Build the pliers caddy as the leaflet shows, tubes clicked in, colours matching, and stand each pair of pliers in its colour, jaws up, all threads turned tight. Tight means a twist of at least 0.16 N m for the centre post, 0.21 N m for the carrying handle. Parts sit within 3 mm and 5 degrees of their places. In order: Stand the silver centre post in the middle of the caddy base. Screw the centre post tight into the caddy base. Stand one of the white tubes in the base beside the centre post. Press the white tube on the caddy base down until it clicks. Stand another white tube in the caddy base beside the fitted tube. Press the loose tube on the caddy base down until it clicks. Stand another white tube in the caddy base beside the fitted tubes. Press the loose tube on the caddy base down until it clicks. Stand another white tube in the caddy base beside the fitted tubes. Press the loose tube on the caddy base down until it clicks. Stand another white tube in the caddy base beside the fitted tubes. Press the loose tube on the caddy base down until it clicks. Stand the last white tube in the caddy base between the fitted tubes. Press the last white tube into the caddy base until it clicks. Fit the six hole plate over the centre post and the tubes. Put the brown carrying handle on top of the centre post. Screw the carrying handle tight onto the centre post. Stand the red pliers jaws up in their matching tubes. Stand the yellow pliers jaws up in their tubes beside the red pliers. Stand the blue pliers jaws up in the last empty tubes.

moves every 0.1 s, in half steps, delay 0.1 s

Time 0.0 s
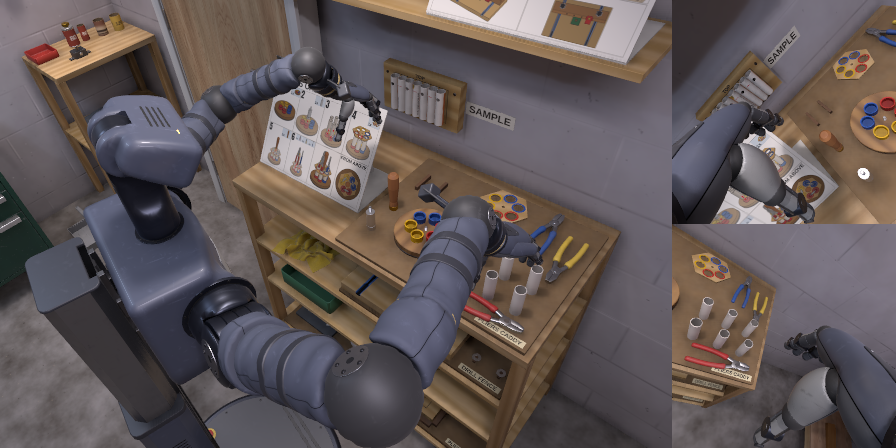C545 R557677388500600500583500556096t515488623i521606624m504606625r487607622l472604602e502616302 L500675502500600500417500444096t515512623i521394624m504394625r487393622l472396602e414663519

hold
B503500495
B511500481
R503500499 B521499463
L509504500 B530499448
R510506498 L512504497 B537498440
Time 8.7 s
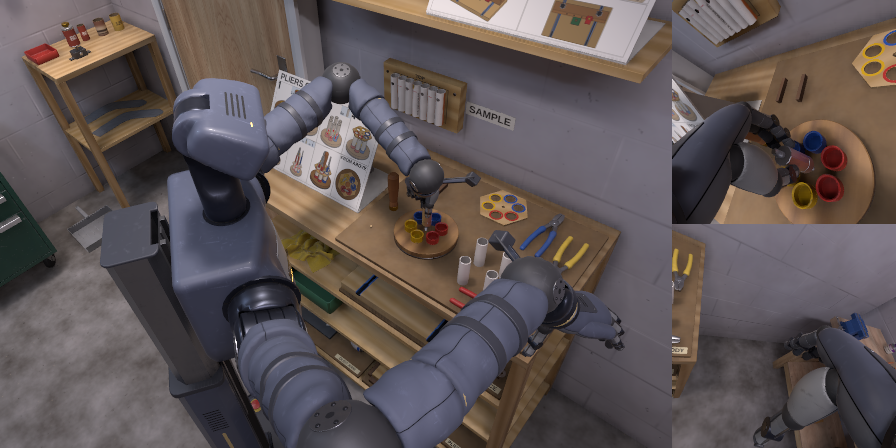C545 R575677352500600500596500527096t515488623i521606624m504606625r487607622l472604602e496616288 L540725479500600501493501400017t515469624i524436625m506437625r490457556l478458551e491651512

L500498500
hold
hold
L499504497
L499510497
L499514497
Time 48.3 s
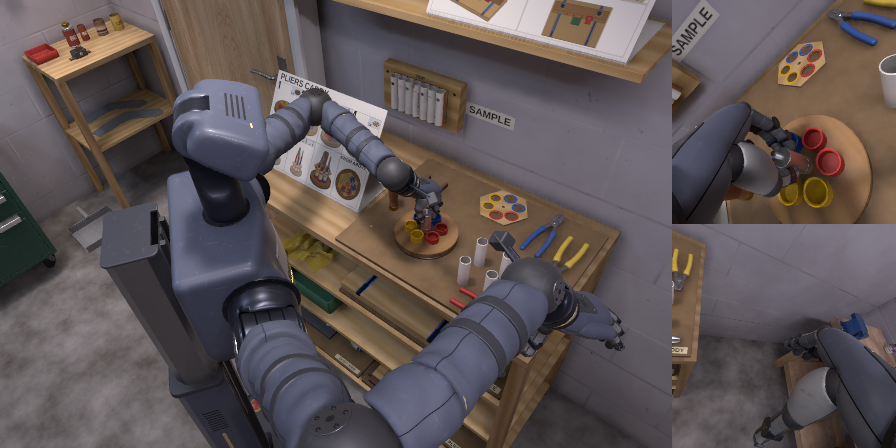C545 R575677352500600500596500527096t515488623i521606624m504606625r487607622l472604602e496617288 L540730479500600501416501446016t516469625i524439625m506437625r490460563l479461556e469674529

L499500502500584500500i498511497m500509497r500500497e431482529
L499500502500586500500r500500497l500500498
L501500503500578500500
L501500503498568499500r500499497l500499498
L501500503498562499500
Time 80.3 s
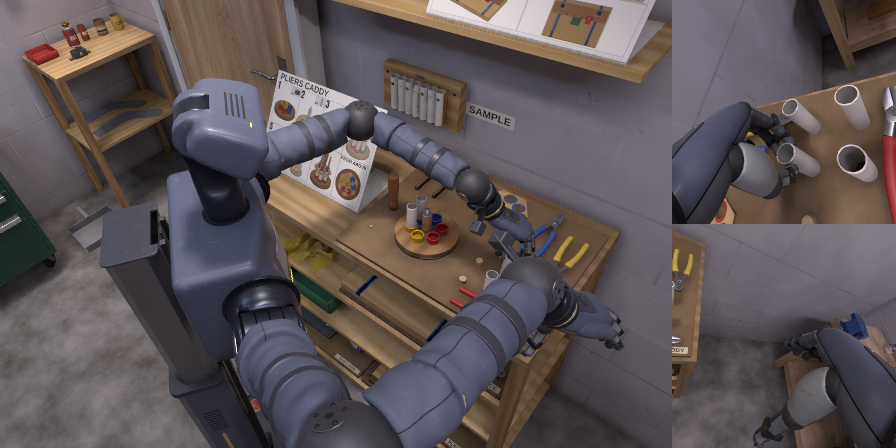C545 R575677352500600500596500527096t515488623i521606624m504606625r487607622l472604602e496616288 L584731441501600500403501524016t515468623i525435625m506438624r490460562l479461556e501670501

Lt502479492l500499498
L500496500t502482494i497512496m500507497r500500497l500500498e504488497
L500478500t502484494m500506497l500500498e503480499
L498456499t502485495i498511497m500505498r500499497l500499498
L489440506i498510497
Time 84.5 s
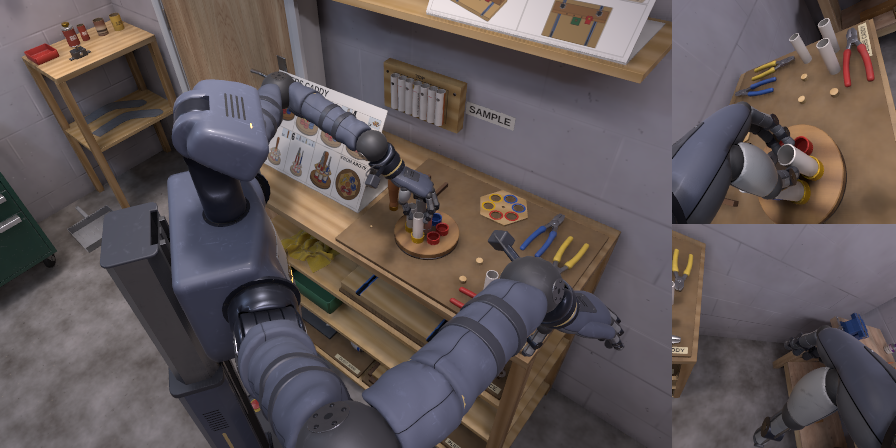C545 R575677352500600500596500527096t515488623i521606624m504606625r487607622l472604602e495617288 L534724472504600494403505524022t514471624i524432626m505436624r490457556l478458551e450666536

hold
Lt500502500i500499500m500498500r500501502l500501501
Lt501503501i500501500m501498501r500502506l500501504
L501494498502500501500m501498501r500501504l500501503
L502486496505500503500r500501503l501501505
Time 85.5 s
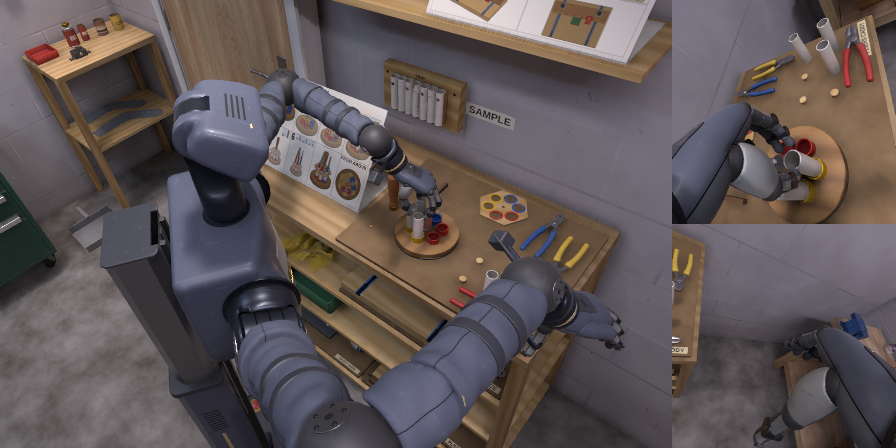C545 R575677351500600500596500527096t515488623i521606624m504606625r487607622l472604602e495617288 L534719471500600500403500524021t515472624i524435626m506435625r490460566l479461559e454663535

Lt500496500i500506500m500505500
Lt500496500i500506500m500505500
Lt500496500i500506500m500505500
Lt500496500i500506500m500505500
Lt500496500i500507500m500505500
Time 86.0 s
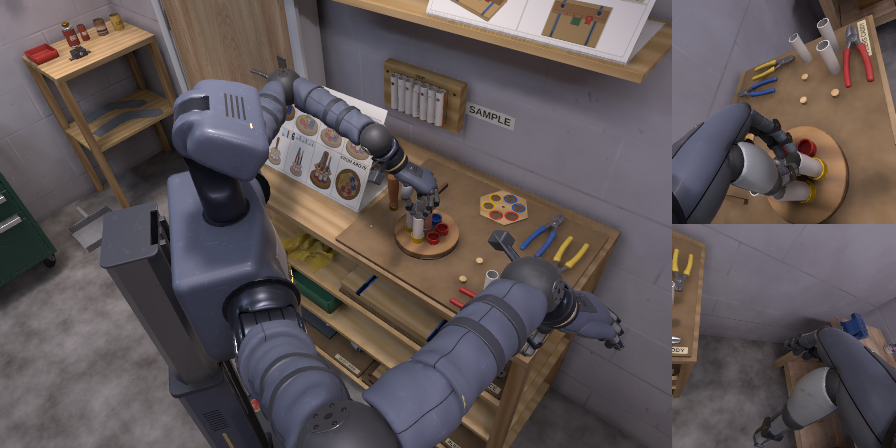C545 R575677352500600500596500527096t515488623i521606624m504606625r487607622l472604602e495617288 L534719471500600500403500524008t515466624i524444626m506442626r490460566l479461559e454663535

L500502500t500495500m500505500
L500506500t500495500m500505500
L500510500t500495500m500504500
L497516501t500495500
L499524502t500494498i499503498m500503498
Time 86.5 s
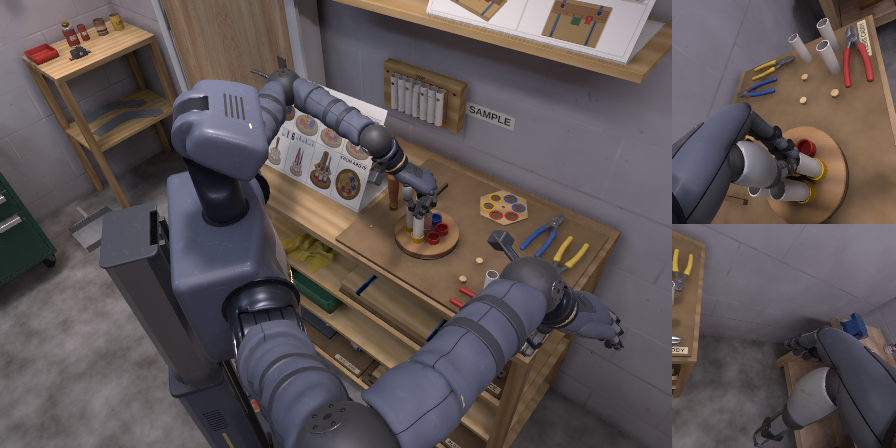C545 R575676351500600500596500527096t515488623i521606624m504606625r487607622l472604602e495617288 L534719471501600500403501524000t515460625i524449626m506449626r490460566l479461559e454663535

L501530503t501491497i498505498m500505498r500500497l500500498
L503538504t502488495i498506497m499507496l500500497
L503544504t502487495i498507498r500500497l501500497
L503546504r500500497l501499497
hold
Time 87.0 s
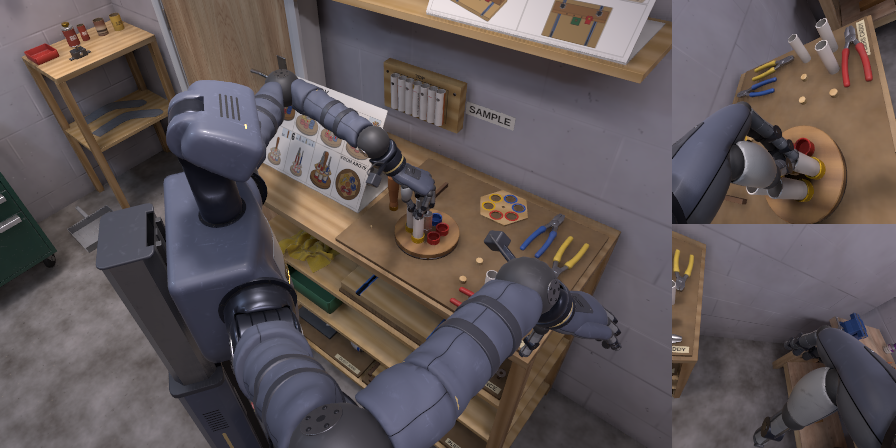C545 R574676351501600500596499527096t515488623i521606624m504606625r487607622l472604602e495617288 L533720471502600500403501524000t513458623i523452625m505451624r491460562l479461556e454664535

Lr500500497l500500498
L506546505r499500497l500500498
Li499504498l500500498
L506540505i499504498r500499498l500499498
L506528505i499504498r500499498
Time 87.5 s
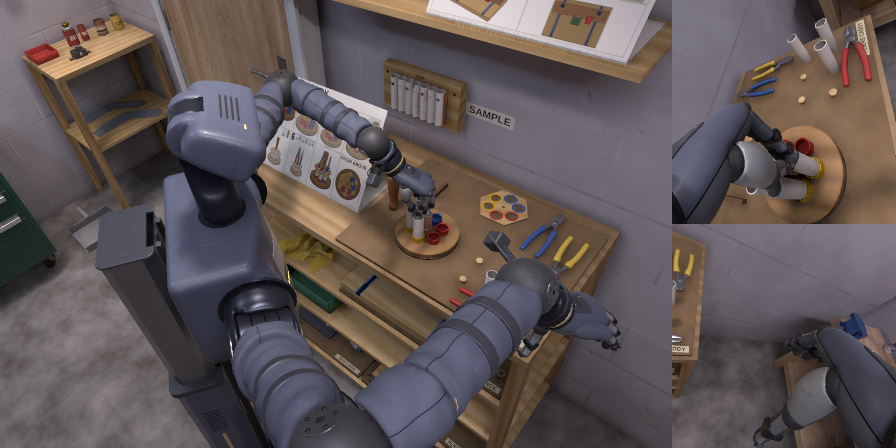C545 R574676351500600500596499527096t515488623i521606624m504606625r487607622l472604602e495617288 L533720470501600500403501524000t513458623i523454624m505451624r490460558l479460553e455664535

L506516505t503489496i500501499m500504498r500499499e495496502
L506502505t502497499i501493502m501497500r500500502l500500502
L506486501t502506500i501487502m501490501r500501506l501501506
L507466494499502497500t501509500i502486501m501488501l500501504
L514458480499508497500t501508501i501490500m500492501
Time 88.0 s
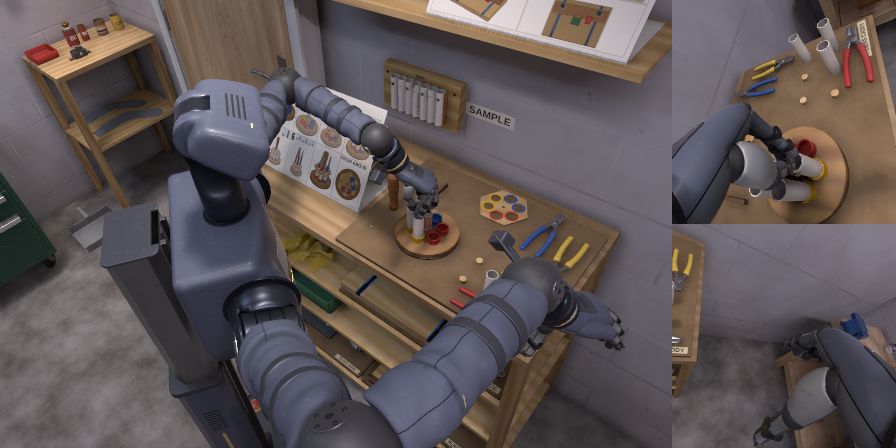C545 R575677352500600500596500527096t515488623i521606624m504606625r487607622l472604602e495617288 L535717470500600500403500525005t515463624i524444626m506443625r490460562l479460557e455662535

L530466463500514500500t500512501i500487500m500489501r500500502l500500502
L547484447500518500500t500513501i499486500m500487500r500500502
L558498437500522500500t500511500r500500502
L564506430500524500500r500500502l500500501e585494460
L563508426500526500500e586496454
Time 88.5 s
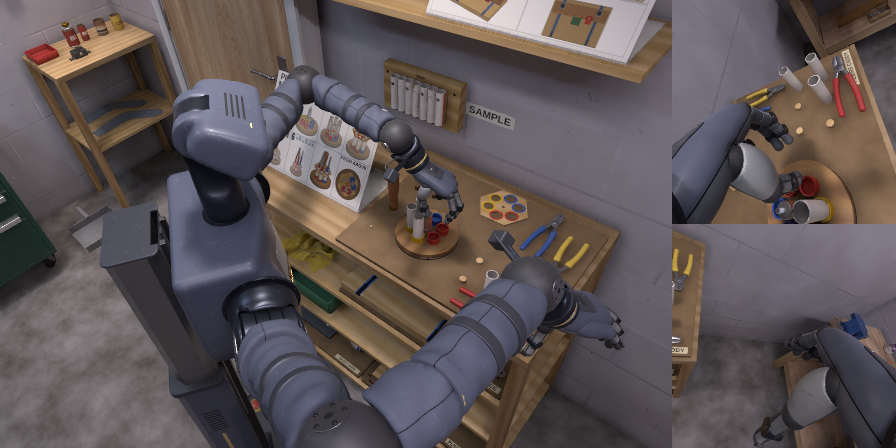C545 R575677352500600500596500527096t515488623i521606624m504606625r487607622l472604602e495616288 L549713454500600500410500543037t515479624i523427626m507427625r490460566l479461559e472659527

L562506425500526500500e581498450
L563506426499526497500l500500501
L565506427499526497500
L562508430500524500500
L554516437500522500500
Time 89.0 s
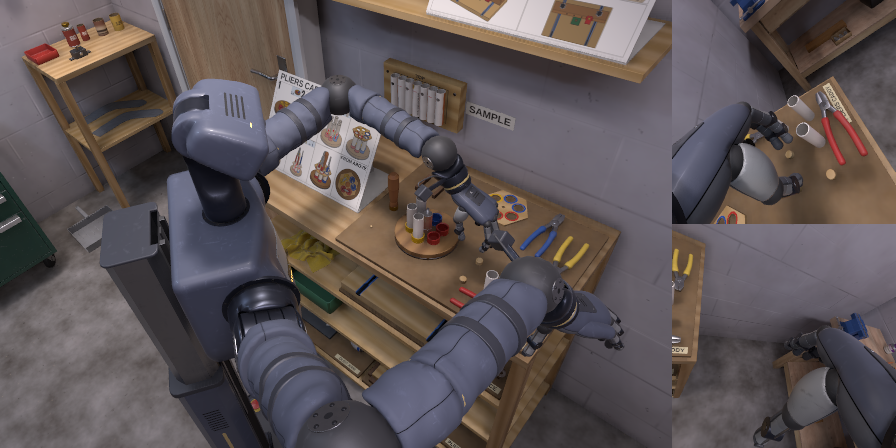C545 R575677352500600500596500527096t515488623i521606624m504606625r487607622l472604602e495616288 L565715434499600500423499564037t515479624i523427626m507427625r490460566l478461560e493661512

L544530448499518497500
L530538465499512497500
L514540484e516520479
L505530498e506512492
L500514500e500502500
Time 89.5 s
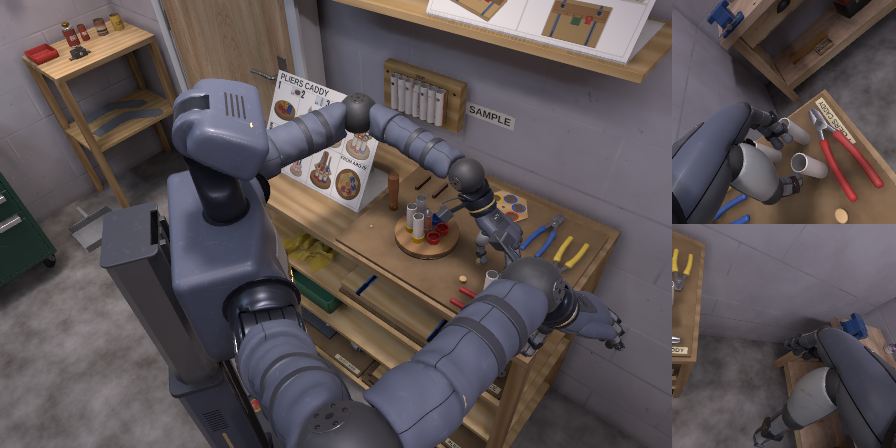C545 R575677352500600500596500527096t515488623i521606624m504606625r487607622l472604602e496616288 L571723427500600500428500569038t515479624i523427626m507427625r490460566l478461560e500667503

L500504500500500500500
L500500500
hold
L499508502
L500524500
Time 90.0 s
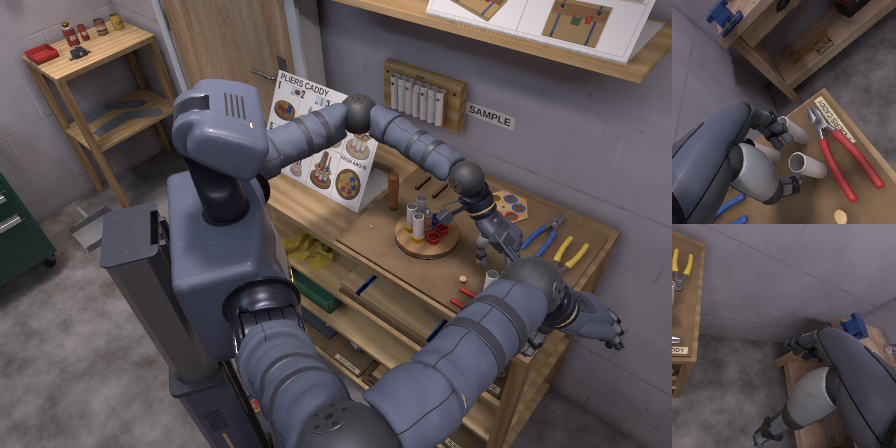C545 R575677351500600500596500527096t515488623i521606624m504606625r487607622l472604602e495616288 L571724427500600500428500569038t515479624i523427626m507427625r490460566l478461560e500667503

L501534498t500492500i500509500m500508500
L501536498t500496499i500503499m500502499
L500526500t501484497i499508498m499507498r500499498l501500498
L500512500t500497500i500506500m500505500r500499500l501500500
Li501503501m500503501
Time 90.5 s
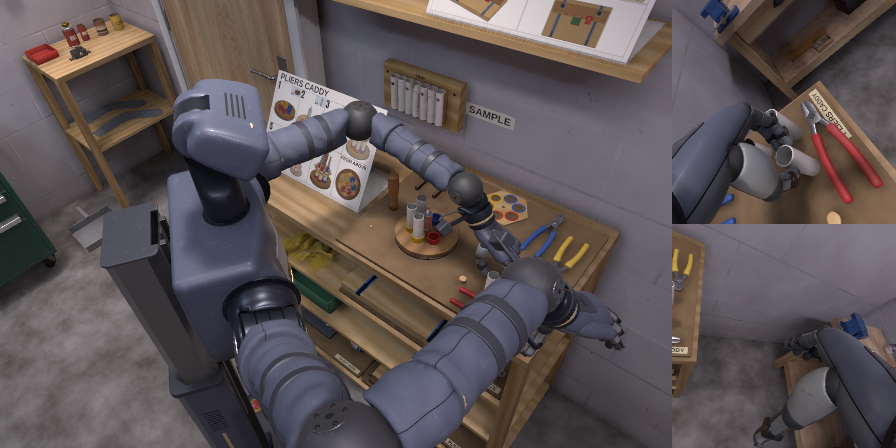C545 R575677352500600500596500527096t515488623i521606624m504606625r487607622l472604602e495616288 L571731427500600500428500569022t515470623i523434625m506434624r490459565l479461559e501671502

Lt500497500i500501500m501500500
Lt502480493i499505497m500505497r500500498l500500498
Lt504468486i498512495m499512494r500500497
Lt504468485i498516494m499515493l500500497
Lt503472488i498518494m499515494r500500497l501500497
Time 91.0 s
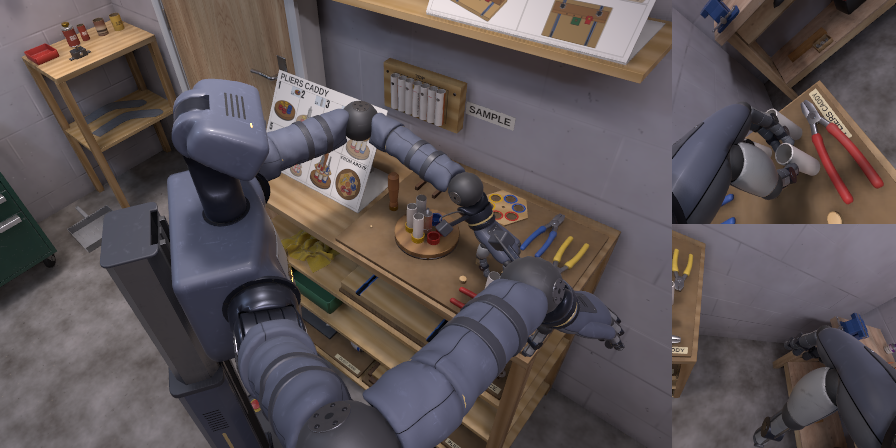C545 R575677352500600500596500527096t515488623i521606624m504606625r487607622l472604602e495616288 L571731427500600500428500569018t516466622i524433625m506434624r491459563l479460557e501671502

Lt502481493i498515496m500511496
L500488500r499500497l500500498
L500470500r499500497l500500498
L497450505500502500500t503479492l500500498
L494440513i498513496r500499497l500499498
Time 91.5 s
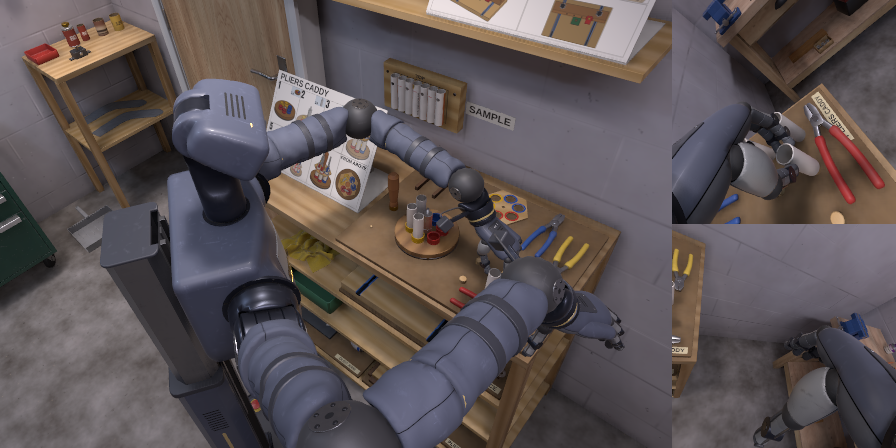C545 R575677352500600500596500527096t515488623i521606624m504606625r487607622l472604602e495616288 L571725427500600500428500570018t515468623i524434625m506435624r490460559l479460554e500668503

L486442529498506499500
L478452552498510499500e467480542
L470466574499512502500t503477491i497514495m499511496r500499498l500499499e456488552
L466476586499514502500t503479492i497513496m499510497e444500558
L462486590497516501500t503477491i497514495m499511496r500499499l500499499e441506556
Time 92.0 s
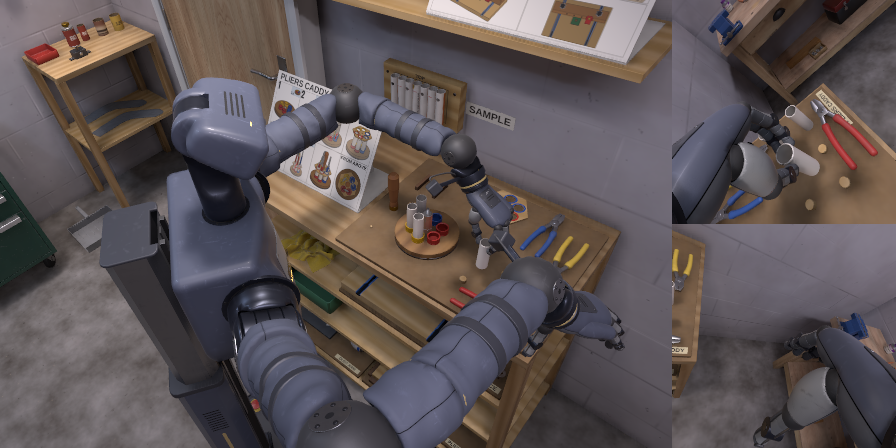C545 R575677352500600500596500527096t515488623i521606624m504606625r487607622l472604602e496616288 L565714443500600499435501576018t516468623i523434625m506436624r490458556l478459552e491664514

L461486592497516501500t504473489i498516495m500512495r500499499
L461484592499516502500t504470487i498518494m500514494
L462484590499516502500t504469486i498519494
L464486591497516501500
L464486591497514501500i498519493e449502529
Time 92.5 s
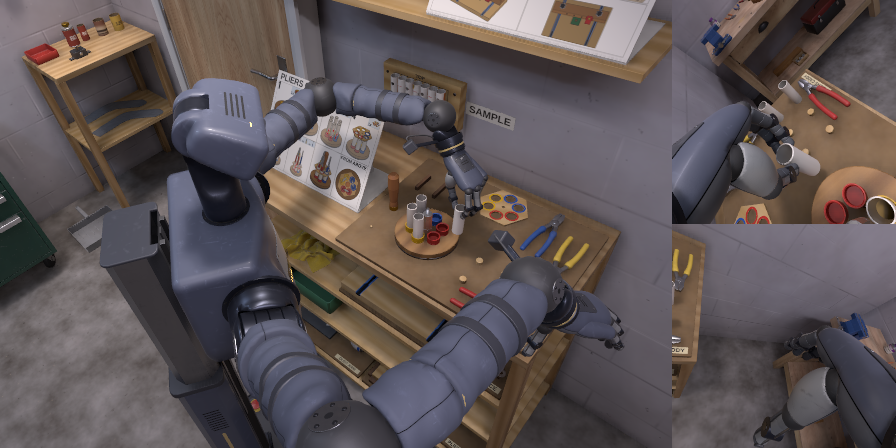C545 R575677352500600500596500527096t515488623i521606624m504606625r487607622l472604602e495616288 L555710468500600497447502585017t516467623i524434625m506436624r490457556l478458551e475667526

L465492585499514502500t503472488i498518494m500513495e456496523
L469504576499514502500t503475490i498516495m500511495
L475522559499510502500t502479492i497513496m500509496
L486536535499506502500t502480493
L492544516m500508497
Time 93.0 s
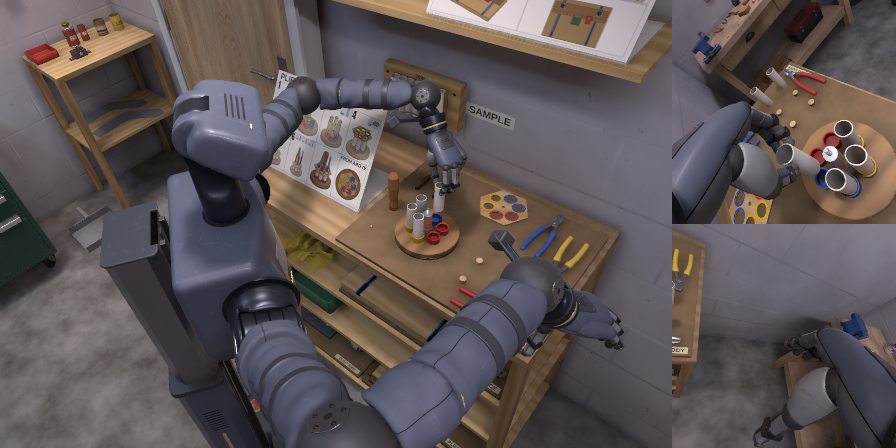C545 R575677352500600500596500527096t515488623i521606624m504606625r487607622l472604602e495617288 L548713486498600495456503590018t516468623i523434625m506436624r490457556l478458551e465669531

L499540506
L500528500t502478492
hold
Lm500509496
L500498500
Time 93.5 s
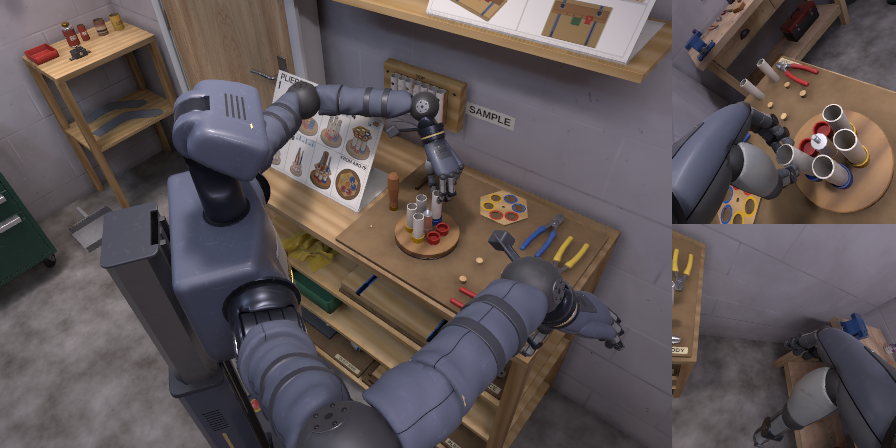C545 R575677352500600500596500527096t515488623i521606624m504606625r487607622l472604602e495617288 L548719486498600496456503590018t516468623i523434625m506436625r490457556l478458551e465672531

hold
L499500502501500498500
L499502502503500495500
L499504502503500495500
L499506502
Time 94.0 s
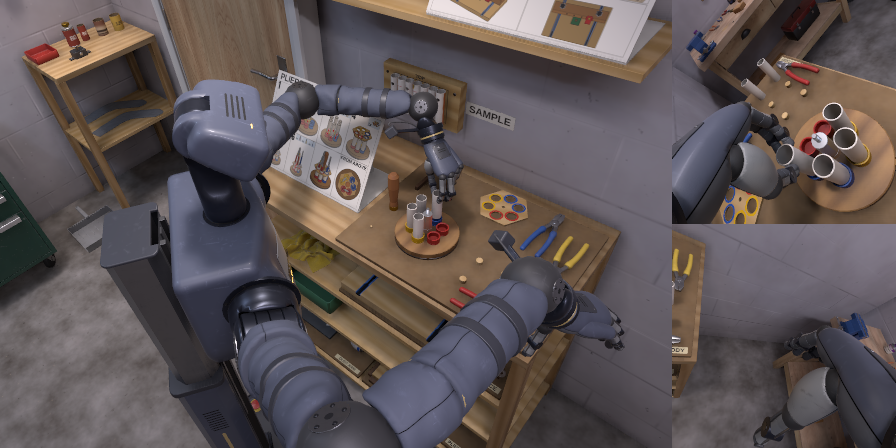C545 R575677352500600500596500527096t515488623i521606624m504606625r487607622l472604602e495617288 L548720487501600497456503590018t516468623i523434625m506436624r490457556l478458551e464672531

L499508502
L500512500
L500516500
L498516499
L498512499
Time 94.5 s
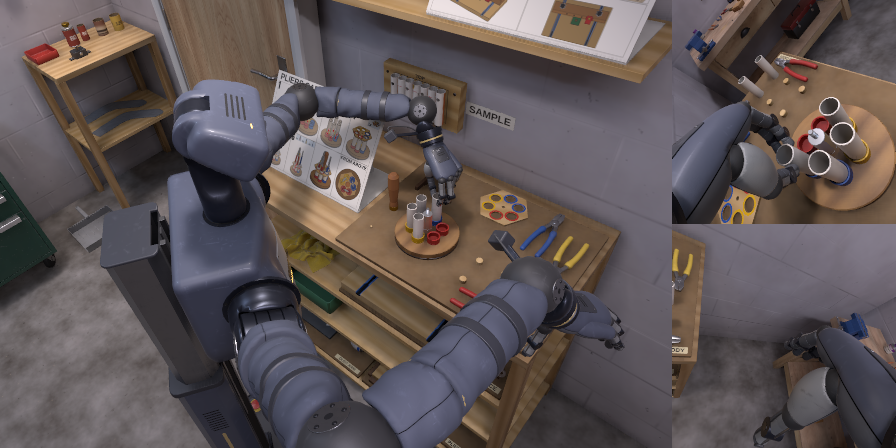C545 R575677352500600500596500527096t515488623i521606624m504606625r487607622l472604602e495617288 L548723487501600497456503590018t516468623i523434625m506436624r490457556l478458551e464673531

hold
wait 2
Lt501489496i499507498m500505498
Lt501500500i500501500m500501500
Lt500501500i500498500m500499500
Lt500502500i500497500m500497500
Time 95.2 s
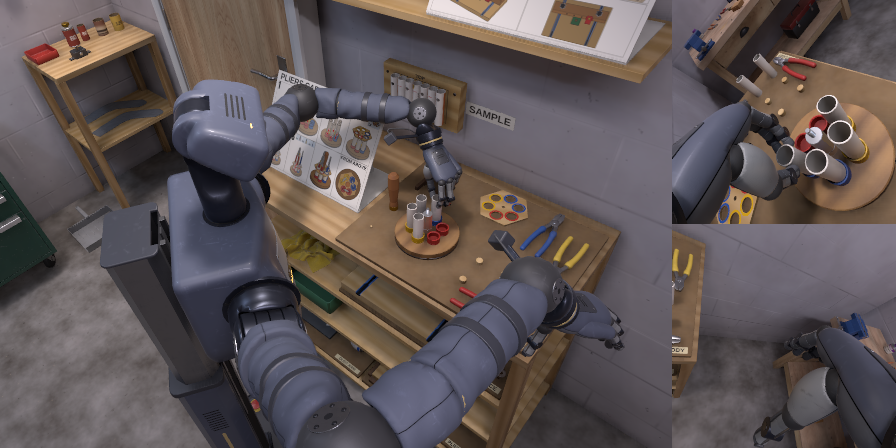C545 R575677352500600500596500527096t515488623i521606624m504606625r487607622l472604602e495617288 L548724487501600497456503590022t516471624i523432625m506434625r490457556l478458551e464673531

Li500497500m500497500
Lt500501500
L500494500t499502500i500501500r500501502l500501501
L499486497503500499500t499503500i500501500m500499500r500501504l501502503
L500480496504500500500r500502507l501502506e504482500
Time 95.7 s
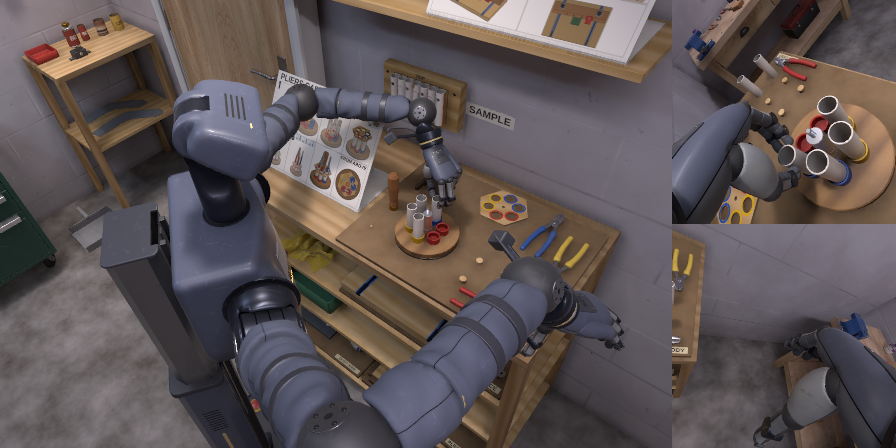C545 R575677352500600500596500527096t515488623i521606624m504606625r487607622l472604602e495617288 L548722486501600498456503590026t516473624i523431625m506432625r490458558l478459552e464673531

L500480496506500501500t500502501i500499500r500501506
L500484496t500498501i500505500m500504501r500501506l500501505
L499490497t500497501
Lt500495500m500505500
Lt500495500i500505500m500506500
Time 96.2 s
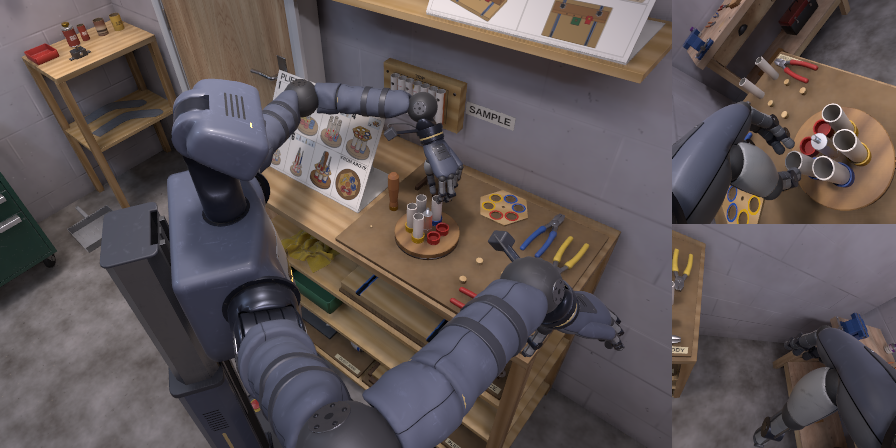C545 R575677352500600500596500527096t515488623i521606624m504606625r487607622l472604602e495616288 L548719486501600500456500590021t515472625i523436625m506435626r490460566l478461559e464670531

Lt500495500i500505500m500506500
Lt500495500i500505500m500505500
Lt499495500i500505500m500506500
L500502500t499495500i500505500m500506500
Lt500495500i500505500m500506500
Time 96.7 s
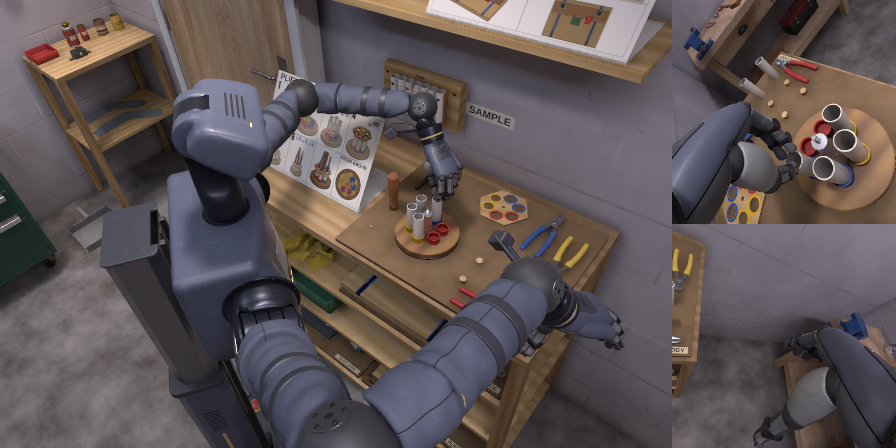C545 R575677352500600500596500527096t515488623i521606624m504606625r487607622l472604602e495616288 L548719486501600500456500590005t515464625i523444626m507445626r490460566l478461559e464670531

L500504500t500495500i500506500m500505500
L500508500t500495500
L500514500t500497499i500502499m500503499
L499522502t501492497i499504498m499503498r500500499l501500499
L498528504r500500497l501500497
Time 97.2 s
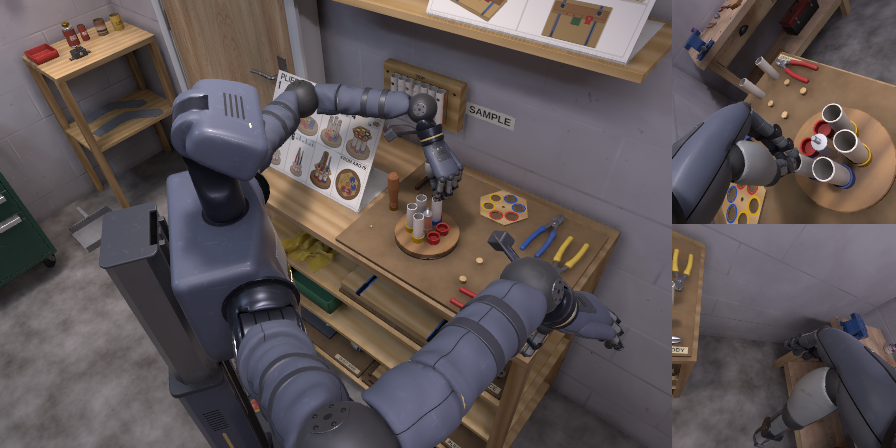C545 R575676351500600500596500527096t515488623i521606624m504606625r487607622l472604602e495616288 L548720485502600500456501590000t515459624i523450625m506451625r490460566l479461559e464671531

L499534506t500495499i500501500m500501500
L498542508r500500497
L499544511r500499498l500499498
L499542511t501494498
Lr499499499
hold
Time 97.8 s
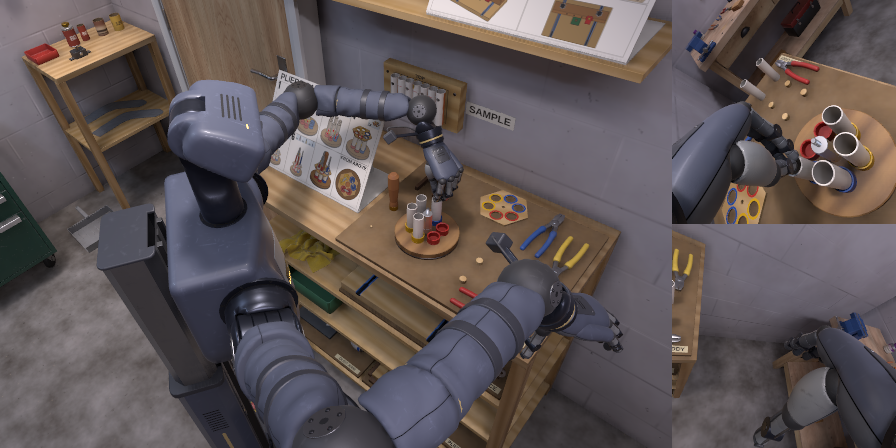C545 R574676351500600500596500527096t515488623i521606624m504606625r487607622l472604602e495616288 L548720484502600499456502590000t514461625i523453624m506453624r490459561l479460555e465671531

hold
L497530512
L497518512
L498506510t501497499i501496501m500496501r500500501l500500501
L498492508t500504500i501491501m500491501r500500502l500501502
L502472501502498501500t500508500i500488501m500489500r500501505l501502503
L510454487500492500500t500504500i500496500m500496500r500501503l501501503
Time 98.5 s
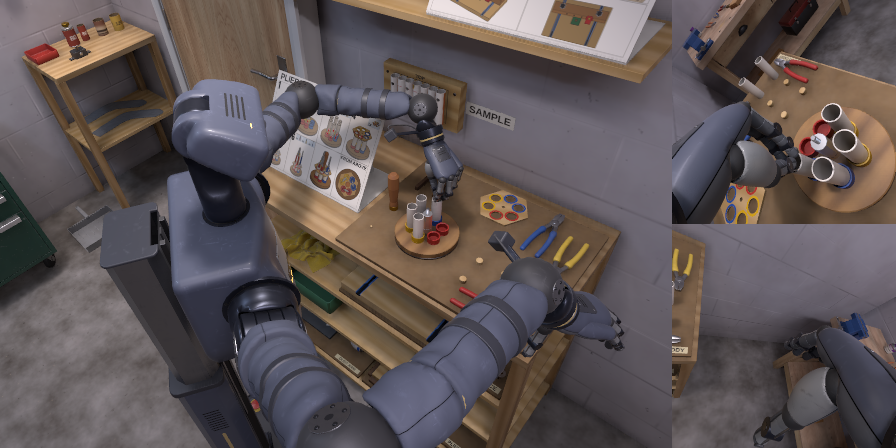C545 R575677352500600500596500527096t515488623i521606624m504606625r487607622l472604602e496616288 L548719486501600500456500590001t515461624i524446625m506445625r490459563l478461557e464670531

L527460466500478500500t500509500i500491500m500491500r500500502e519478493
L544476448500464500500t500515500i500486500m500485500r500500501e530478488
L559494435500454500500m500486500l500499501e544476481
L567504428500446500500e557480472
L570504422500444500500e563480463
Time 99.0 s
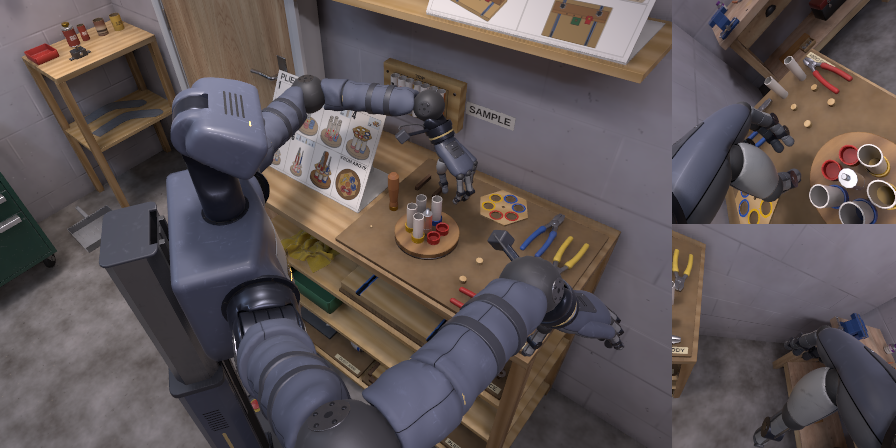C545 R575677352500600500596500527096t515488623i521606624m504606625r487607622l472604602e495616288 L560712472500600500428499569036t515479624i524428626m506427625r490460566l479461560e474665527

L571504419499444497500
L570506420501442498500
L570506420501442498500
L570504420501442498500
L570506420501442498500
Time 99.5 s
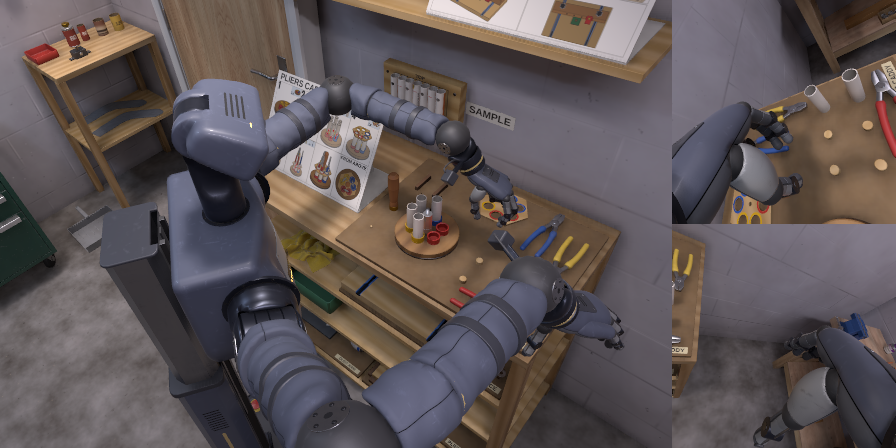C545 R575677352500600500596500527096t515488623i521606624m504606625r487607622l472604602e495616288 L577713452500600500404500528038t515480624i524427626m506427625r490460566l479461560e495660509

L570506422501442498500e580492392
L569508424501444498500e570494383
L559518435501452498500e556508389
L543534450500462500500e539520408
L527542471500478500500e521526441
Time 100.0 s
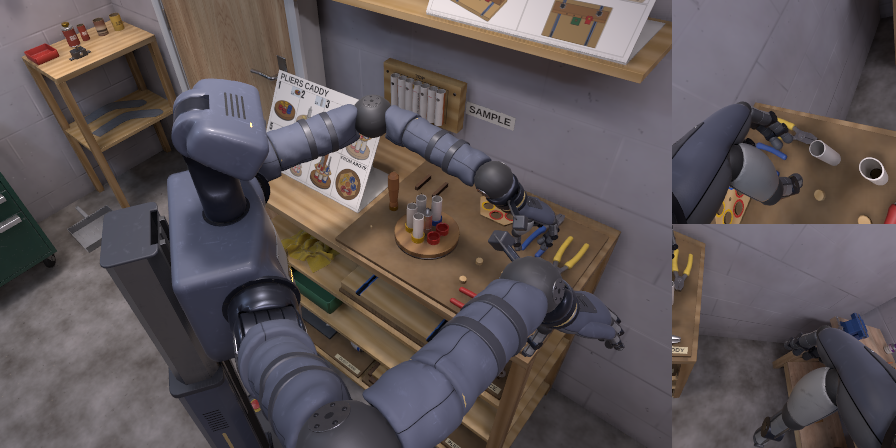C545 R575677351500600500596500527096t515488623i521606624m504606625r487607622l472604602e495616288 L594717432500600500402500480038t515480624i524427626m506427625r490460566l479461560e511661481

L512540488501490498500e509522471
L503526499
hold
hold
hold
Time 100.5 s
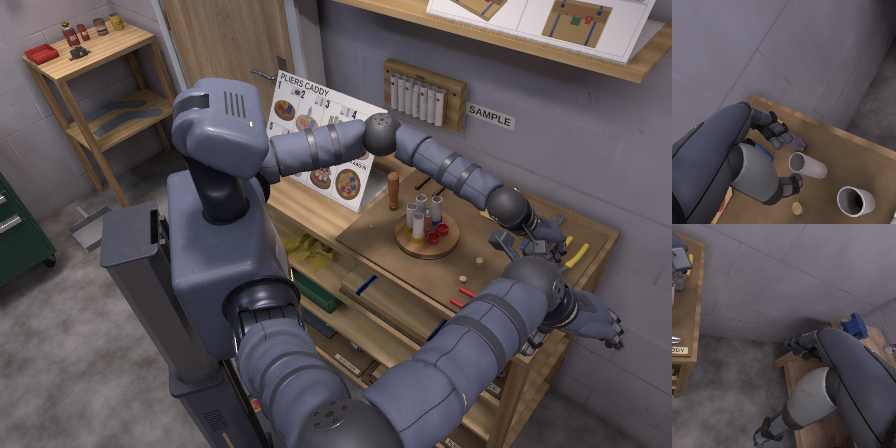C545 R575677352500600500596500527096t515488623i521606624m504606625r487607622l472604602e496616288 L596723429501600500404501473038t515480624i524427626m506427625r490460566l479461560e513664477

L502518501
L503534504499498502500t500495500i500505500m500504500
L501540503t500489500i500511500m500511500
L502532501t501490498i499505499m500504499r500500499l500500499
L500520500t500498500i500503500m500502500r500499500l500501500
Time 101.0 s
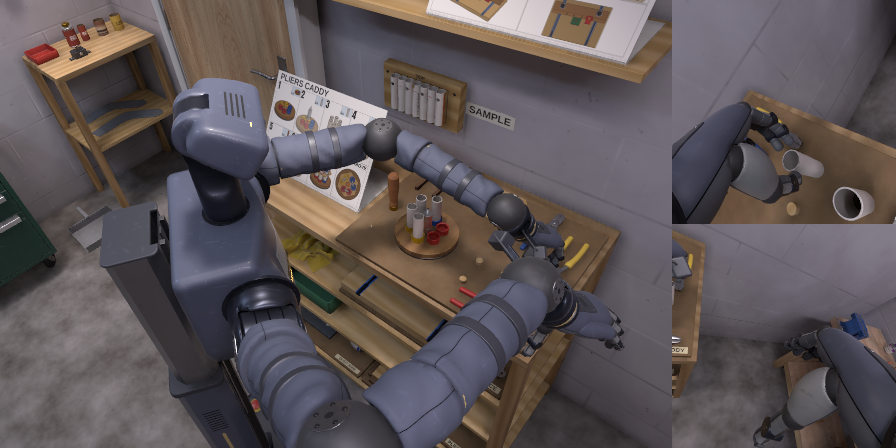C545 R575677352500600500596500527096t515488623i521606624m504606625r487607622l472604602e496616288 L597730430500600500404500472024t515473624i524434626m506434625r490460566l479461560e513669476

Lt500498499i500503499m500502499
Lt501485496i499512497m500510497r500500498l501500499
Lt503470489i498517495m499515494r500500497l501500497
L500500500t505465485i497519494m499515494
Lt504473489i497515495m499510496r500500497l501500497
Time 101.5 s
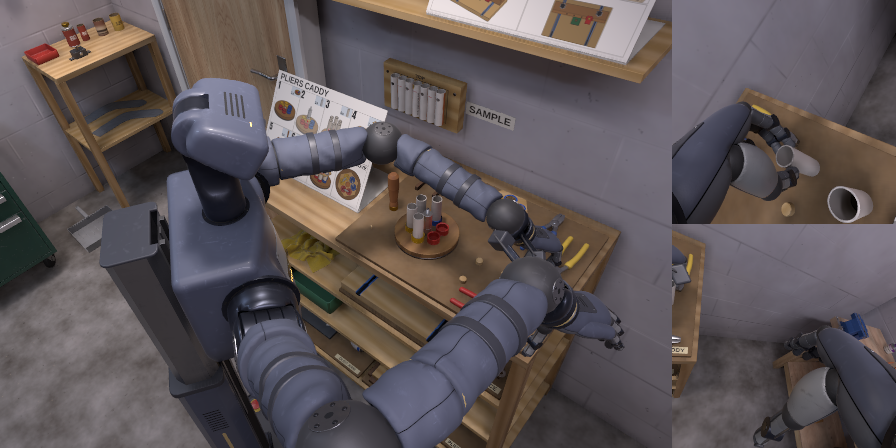C545 R575677352500600500596500527096t515488623i521606624m504606625r487607622l472604602e496616288 L597732430500600500404500472018t514470623i524436625m506438624r490460564l479461558e513669476

Lt504477491i497514495r500500497
Lt504479492m500510496l501499498
L500496500t504481494i498514496m500509497r500500497l500500498
L500480500i498513496m500508497l500500498
L497458501t503481494m500507497r500499497l500500498
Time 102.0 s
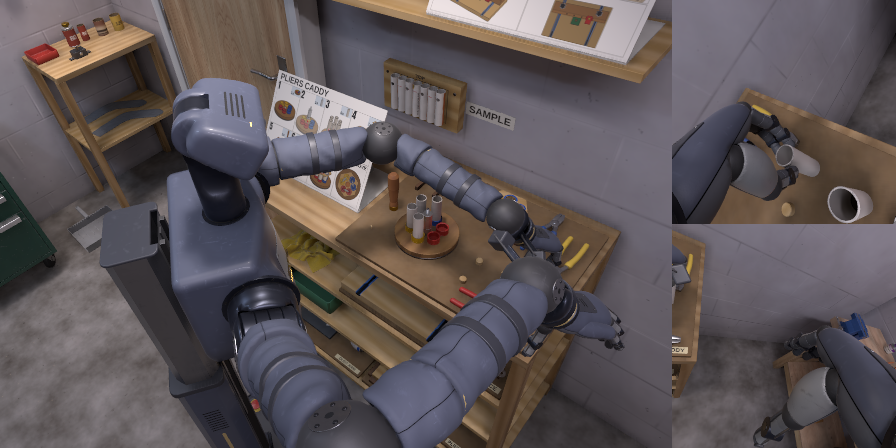C545 R575677352500600500596500527096t515488623i521606624m504606625r487607622l472604602e496616288 L597731430500600500404500472018t514470623i524436626m506438624r490460560l479461554e513668476

Re500502500 L491442505498498499500t503482494i498512496l500499498e497462516
L481438513500496500500i499511497m500506498r500499498
L461446531500490500500t503483495r500499499l500499499
L440460543498484499500l500499499
L426474554498480499500i498512496r499499499
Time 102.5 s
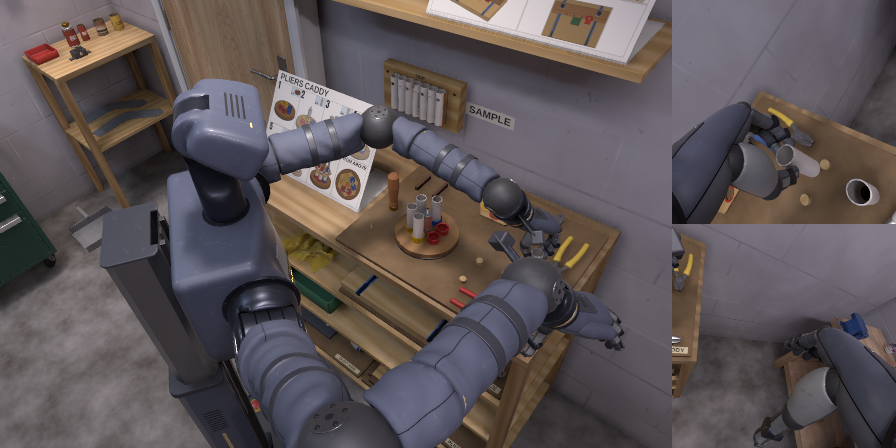C545 R575677351500600500596500527096t515488623i521606624m504606625r487607622l472604602e496616288 L591717434501600500406500467018t515470624i524436626m506438625r490459557l478460552e509659486

L419482559500478500500t503481494i498513496m500507497r499499499l500499499e462476571
L417484560500476500500t503479493m500508497e460478567
L415484559500476500500t503478492i497514495r500499499e456482566
L415486559500476500500t503479493e452484564
L415488559500476500500m500507497r500499500
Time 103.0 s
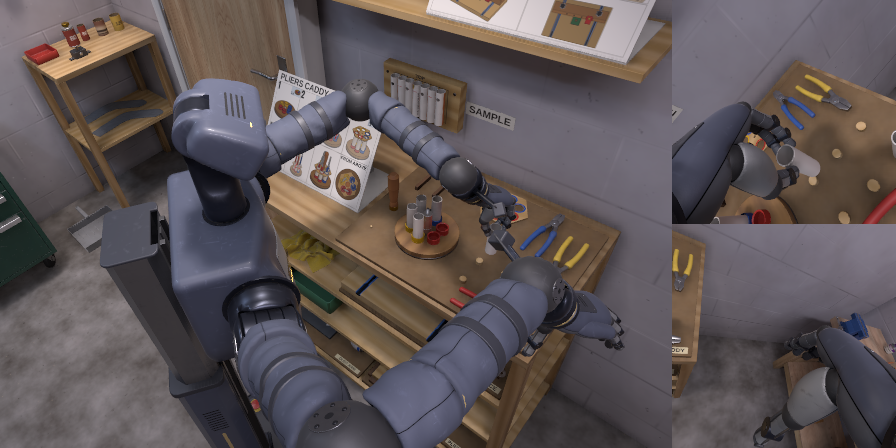C545 R575677351500600500596500527096t515488623i521606624m504606625r487607622l472604602e496616288 L569711450503600499415502448018t515470624i524436626m506438624r490457556l478458551e498654505

L417486560500476500500i498513496
L417488558500478500500
L424498555500480500500
L434512546500482500500e455500539
L454530532499486502500
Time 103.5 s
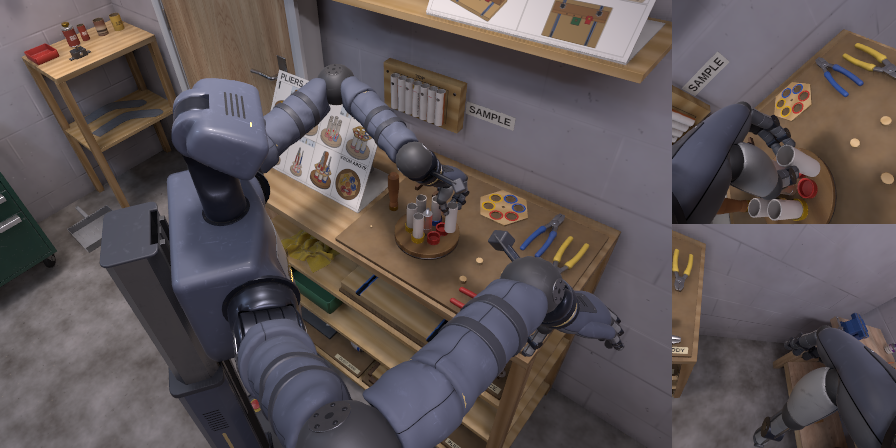C545 R575677352500600500596500527096t515488623i521606624m504606625r487607622l472604602e496616288 L548709465505600500427503432018t515470624i524436626m506438624r490457556l478458550e485653518

L474542517501492503500t503483494i498512496m500505497
L489544508t502485496i498510497m500504498
L498536504t502486496
L500520500t502485495
Lt503484495i498511496m500505498
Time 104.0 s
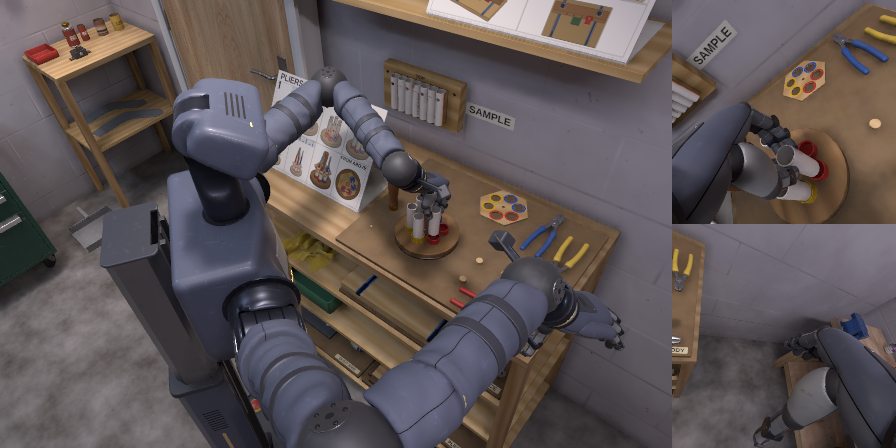C545 R575677352500600500596500527096t515488623i521606624m504606625r487607622l472604602e496616288 L543719469503600500430502428018t515470624i524436626m506438624r490457556l478458550e484658520

hold
L500500500t503483495
Lt502481494i498512496m500506498
L500506500499500497500t502480493i498513496
L500510500497500496500m500507497
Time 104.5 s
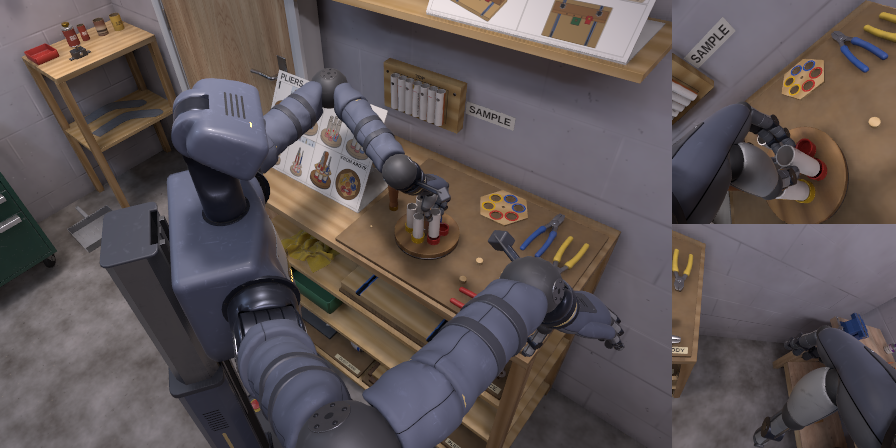C545 R575677352500600500596500527096t515488623i521606624m504606625r487607622l472604602e496616288 L543719469504600500430503428018t515470624i523436625m506438624r490457556l478458550e484658520

L499514502
L499514502
L500516500
L501514498
L500508500
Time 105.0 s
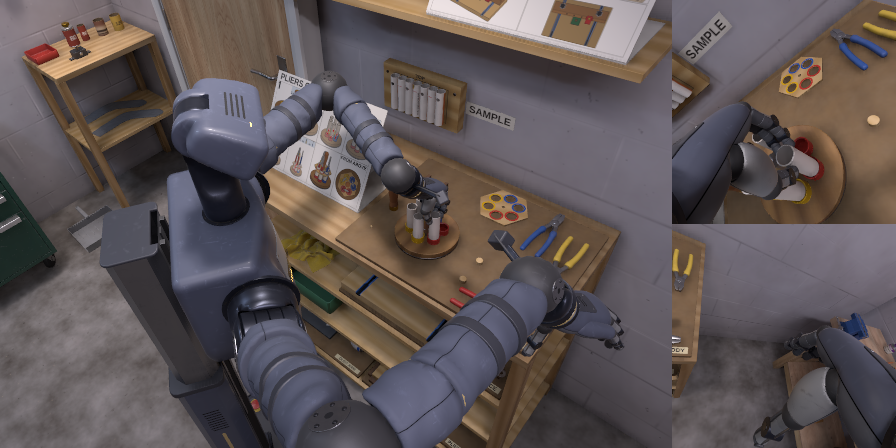C545 R575677352500600500596500527096t515488623i521606624m504606625r487607622l472604602e496616288 L543723469505600499430503428018t514469624i523435625m506438624r490457556l478458550e484661520

Lt503482494
hold
hold
Lt501491498i499507499m500503499
Lt499500500i500501500m500500501
